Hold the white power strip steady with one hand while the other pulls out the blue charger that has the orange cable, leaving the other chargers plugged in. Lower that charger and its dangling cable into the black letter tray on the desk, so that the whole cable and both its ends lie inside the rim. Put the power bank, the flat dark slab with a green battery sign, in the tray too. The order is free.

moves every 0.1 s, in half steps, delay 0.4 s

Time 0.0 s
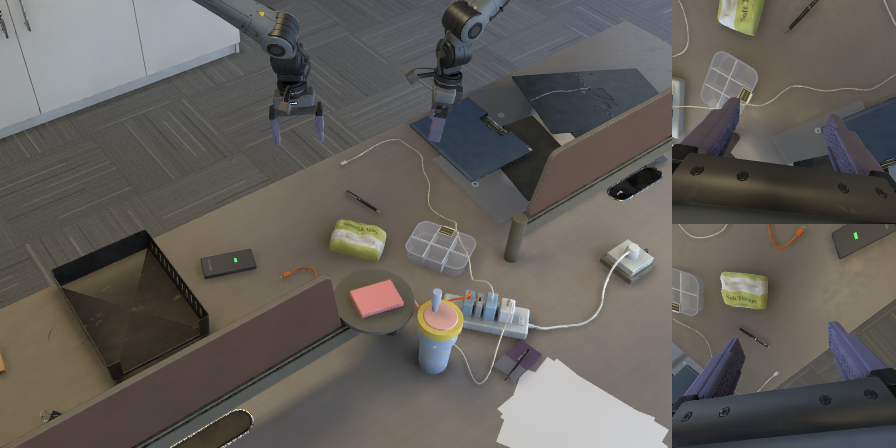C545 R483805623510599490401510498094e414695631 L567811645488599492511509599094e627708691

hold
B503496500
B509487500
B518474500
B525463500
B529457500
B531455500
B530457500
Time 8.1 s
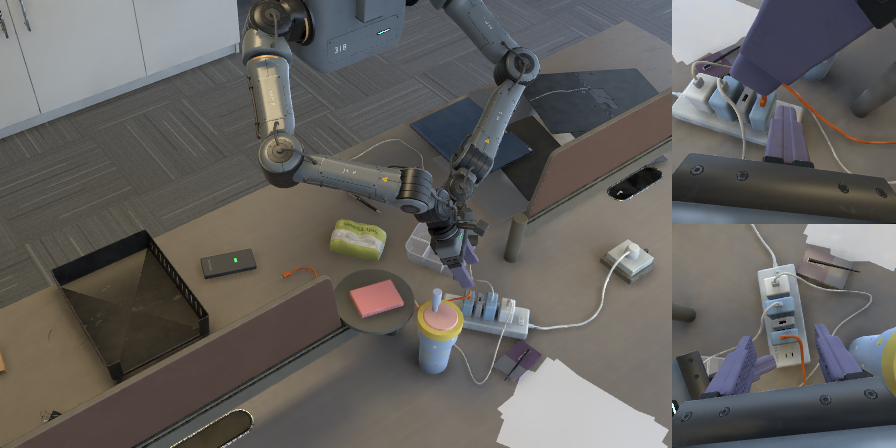C545 R583842550549587488477500403066e477777571 L579857558499557418400507506000e620787675

R501554504 L498536499
R506548501 L501528504
R510544500 L501522506
R516538498 L499520504
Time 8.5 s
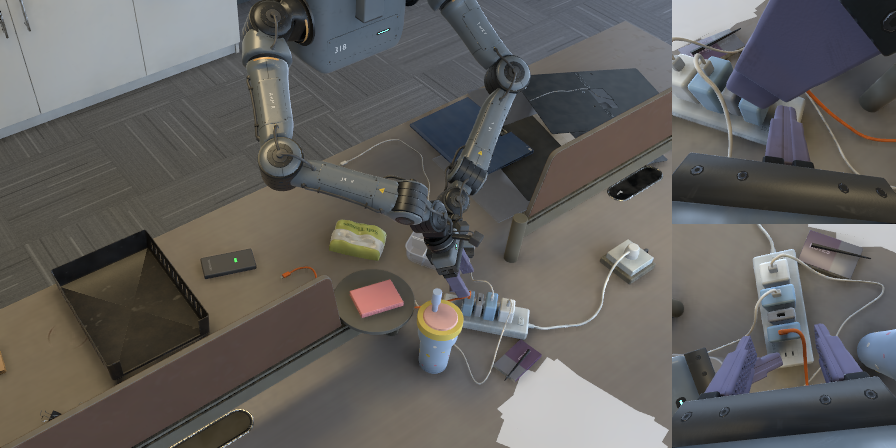C545 R582853551548587488477500403066e476780573 L577867557500557418400507505000e614791673

R516532496 L500526508
R512526499 L499528513
R509522502 L499530515
R505514503 L499532515
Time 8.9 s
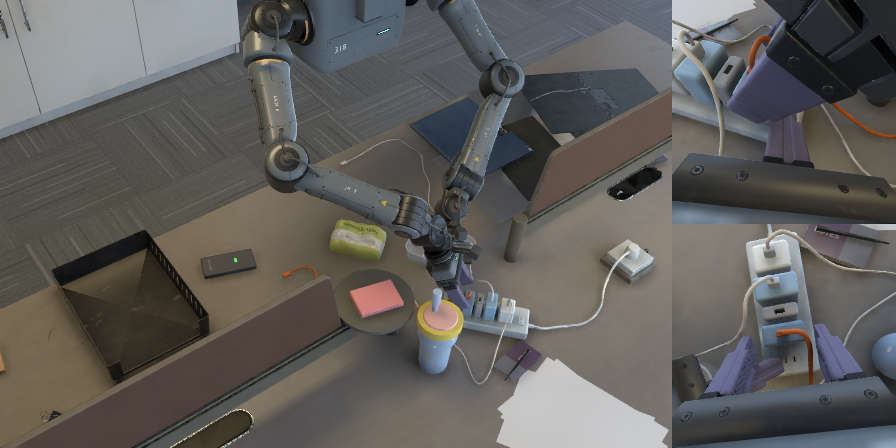C545 R584863551549587489477500403066e479785576 L577871557500556417400507505000e611794672

R500508502
hold
R499504504
hold
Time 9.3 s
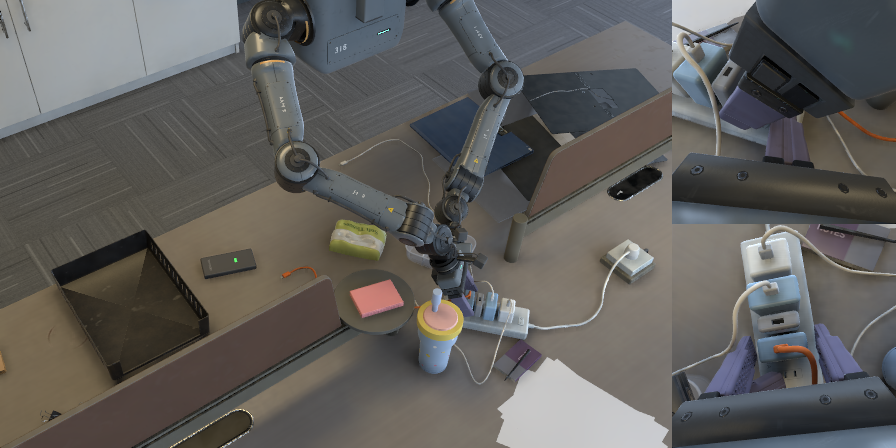C545 R587868550549587488477500403066e483786578 L577871556500555416400507504000e610794673

hold
hold
hold
R496502507
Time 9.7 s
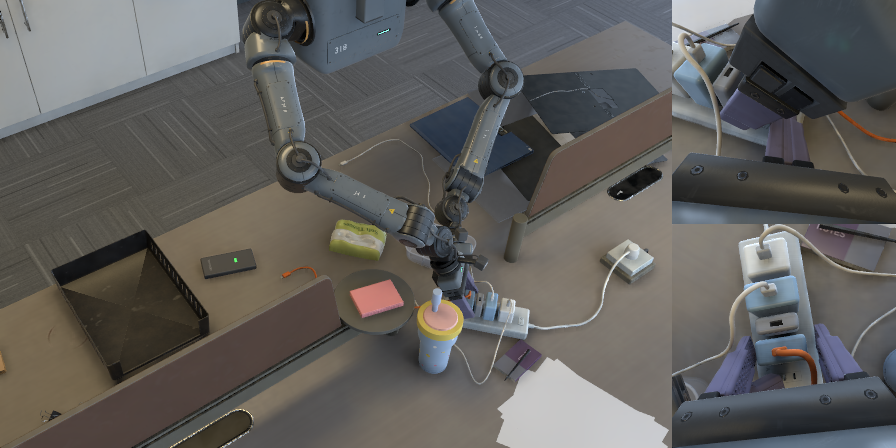C545 R587869550549587488477500403066e484787578 L577871556500554416400507504000e610794673

R494502510
hold
R497502507
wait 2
R497502505502498500460
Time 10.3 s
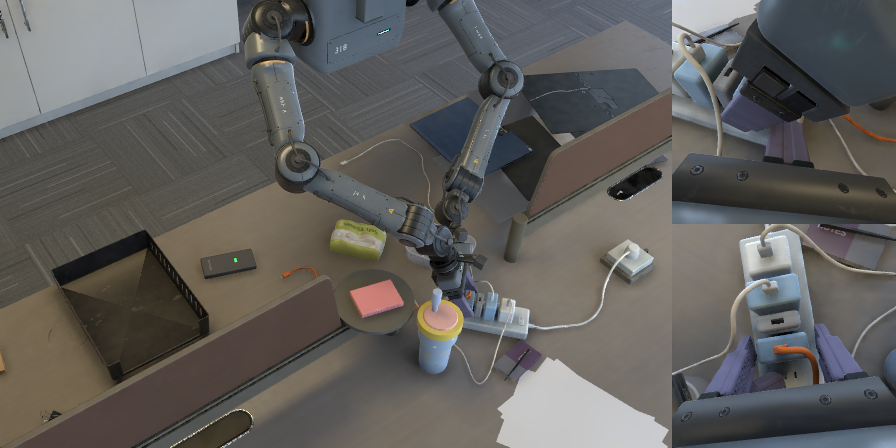C545 R587869551549587488477500403066e484787578 L577871556500554416400507504000e610794673

R497502505502498500460
R497502505500500500460
hold
R497504505500500500460
R497504505500500502490
R497502505500500502490
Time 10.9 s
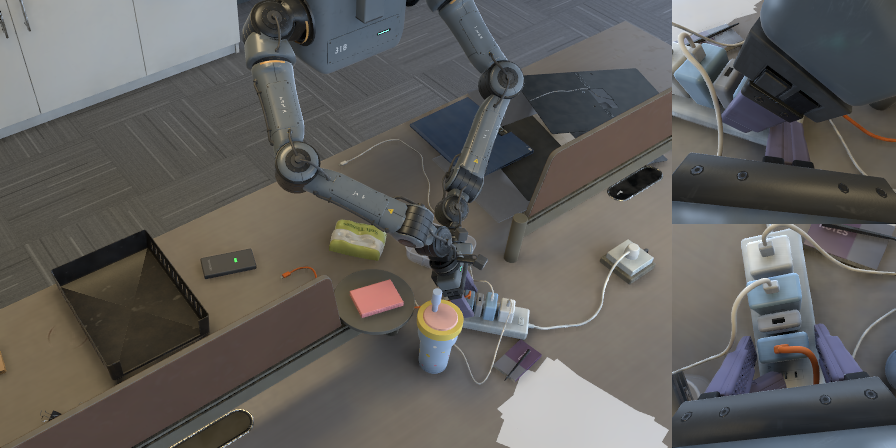C545 R587869551549587489478500403066e484787578 L577871556500554416400507504000e610794673

R499500504500500500490
R499496504
R499488504
R499478504
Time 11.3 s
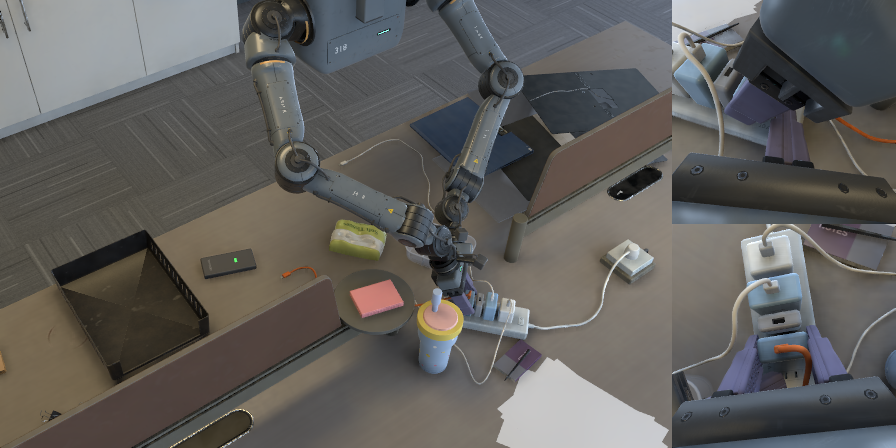C545 R587869551549587489478500403049e484787578 L577871556500554416400507504000e610794673

R501470504
R501468504
R499472504
R495472505
R495464505
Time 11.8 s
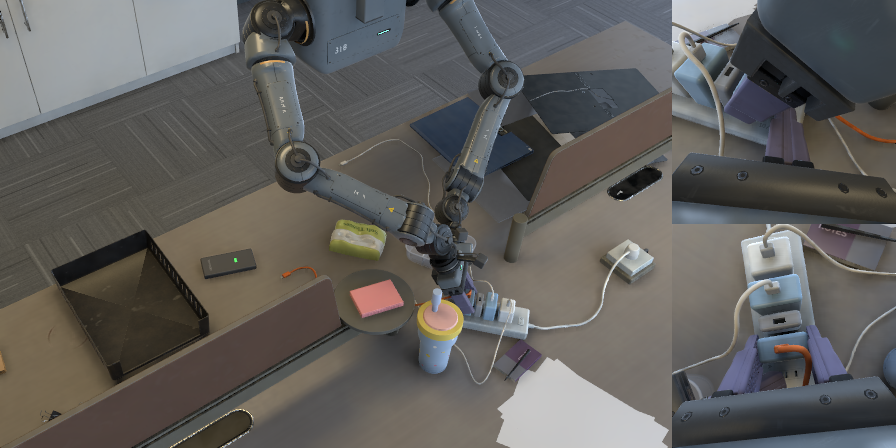C545 R587868551548587488477499403049e483786578 L578871556500554416400507504000e610794673

R495462503
R497470503
R497484505
R497494507
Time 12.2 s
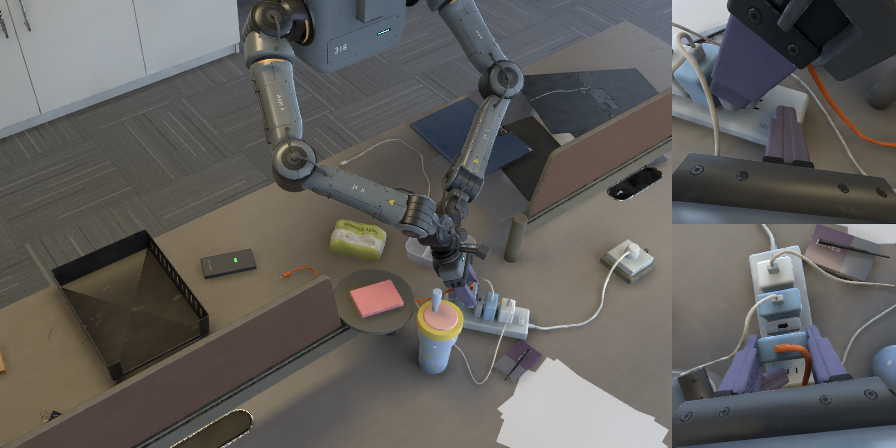C545 R588860551549586489478500403049e482784576 L577871556500554416400507504000e610794673

hold
hold
hold
hold
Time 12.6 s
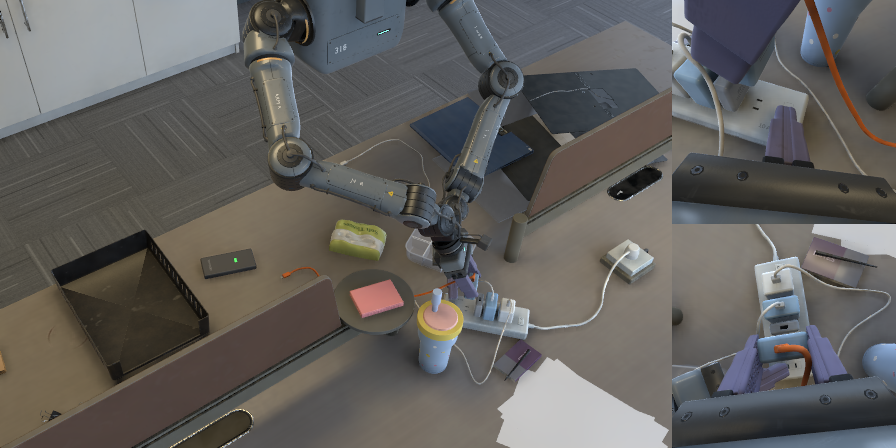C545 R587853551549587489477500403049e481781574 L577871556500554416400507504000e610794673

hold
R499504504
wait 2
R497500505 L497530515
R491492506 L498526517
R484482510500498500500 L498518517
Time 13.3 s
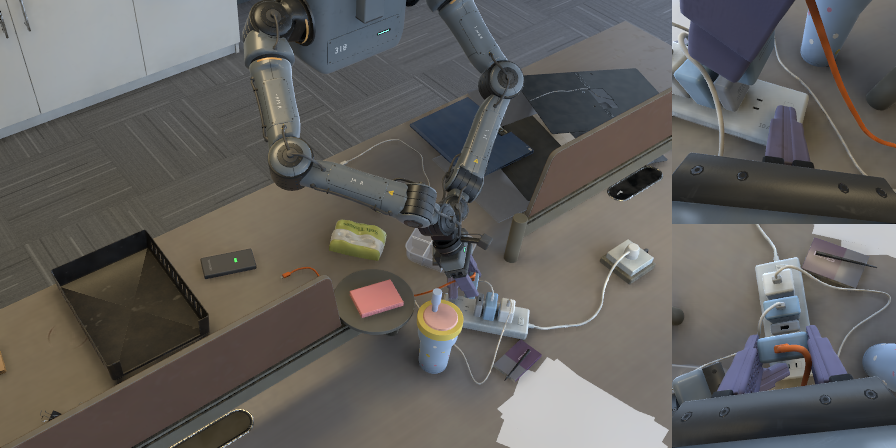C545 R587853551549587489478500403049e481781574 L577871556500554416400507504000e610794673

R473464515500494498500 L497502515
R463444517501492498500 L495484515
R456430521501492498500 L497460515
R450422524499490496500 L509446521504500499500
R447422535499488496500 L517448539506500499500
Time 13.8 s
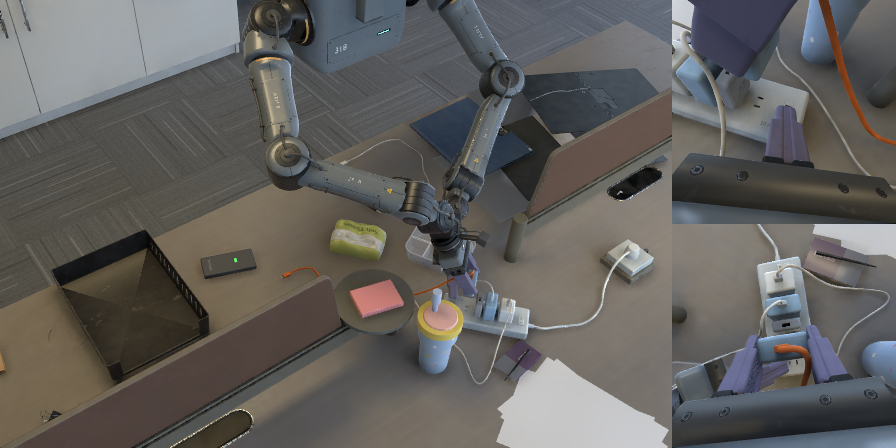C545 R586851552549587489478500402049e479780573 L578871557500555417400507504000e611794673

R442426544501486498500 L519452557506500501500
R442432552501486498500 L525454572506500501500
R444434558501486498500 L531454579508500500500
R444436560501486498500 L532456583508500500500
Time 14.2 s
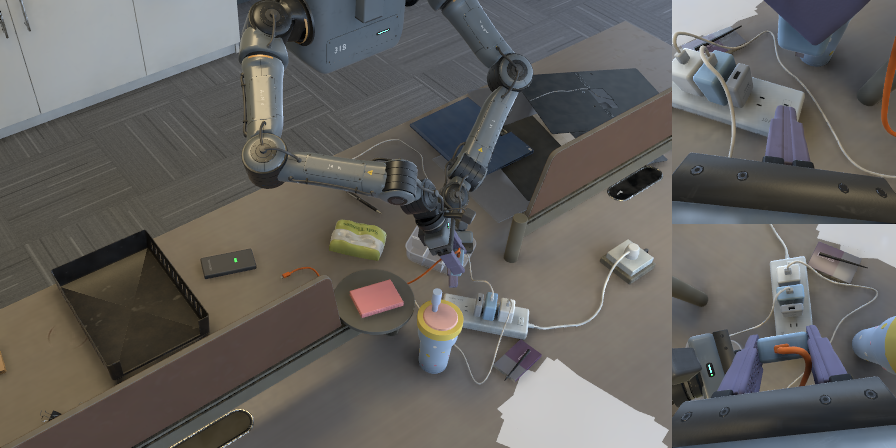C545 R576836556552585492484500401049e466775570 L578864561500558418400507505000e618790676

R444438558500486498500 L532456585508500500500
R449446553500488500500 L532456585508500500500
R457456545502490500500 L532456585510500500500
R470468532502492500500 L534456585510500500500e537450570
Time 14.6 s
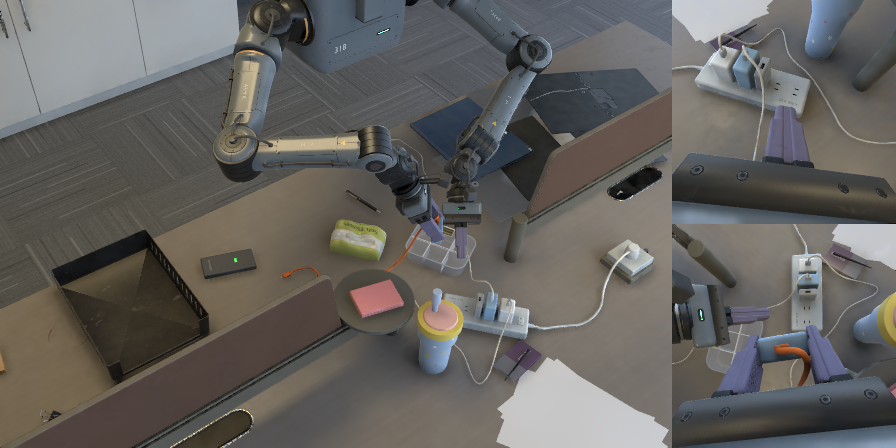C545 R563820568554584497495500400049e453769569 L583853577500562422400507505000e631783688

R482480519 L532456583509502502500
R494490508 L532454585509502502500
R499498502 L534456586510500500500
L532458585510500500500
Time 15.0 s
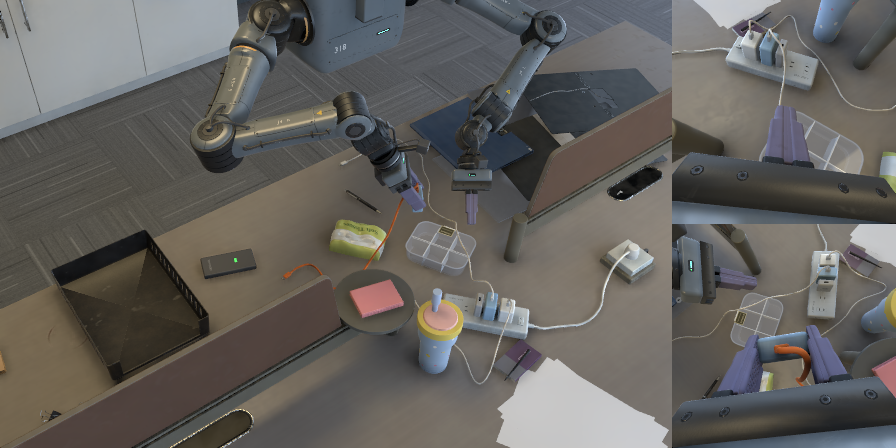C545 R552808579556583502503500400049e442764569 L590843596501567426400507506000e641775704

L529456582508500500500
L527462572508500500500
L525470562508500500500
L516478543
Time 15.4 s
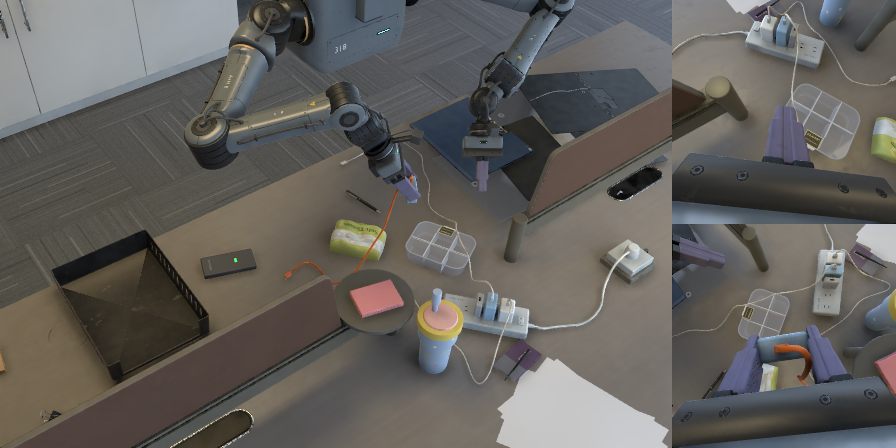C545 R550805582555583503505500400049e441762569 L597833615500572430400506507000e646764721

L510486524502500501500
L505496511
hold
hold
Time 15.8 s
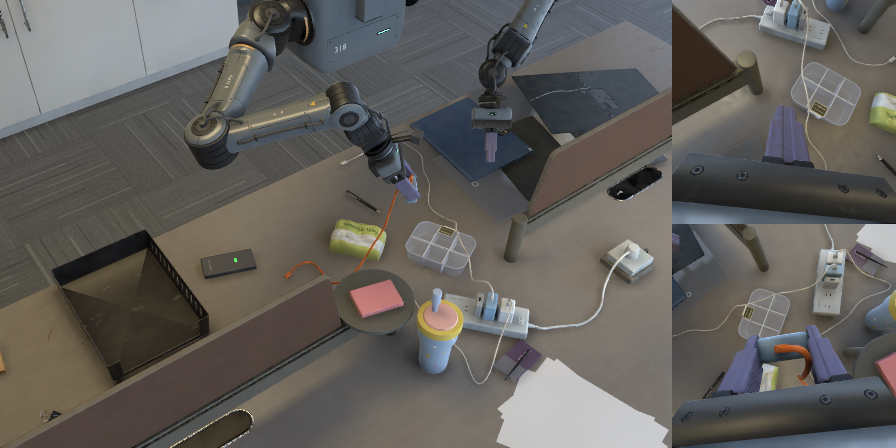C545 R550805582555583503505500400049e441762569 L603824631500576435400506507000e646755738

hold
hold
hold
R501498498
